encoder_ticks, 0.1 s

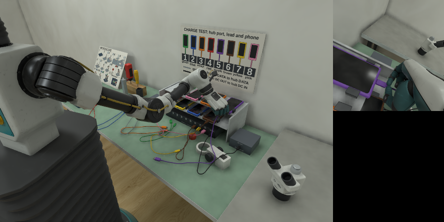R joints 45 20 51 -24 -92 102, 540 -534 894, 18 -8 -98, -40 -92 0, 0, tips 16 38 106, 19 52 108, 7 44 67, -10 42 59, -22 40 54. Torso joints 359. Base. Camera -323 -632 1442, 78 35 -52, 39 -92 -4
2560,2276,2625,1773,1001,3212,0,16,38,106,19,52,108,7,44,67,-10,42,59,-22,40,54,359,0,0,2048

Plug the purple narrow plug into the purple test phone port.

2560,2277,2627,1774,1005,3211,0,19,47,101,21,44,102,7,44,68,-10,41,60,-21,40,55,359,0,0,2048
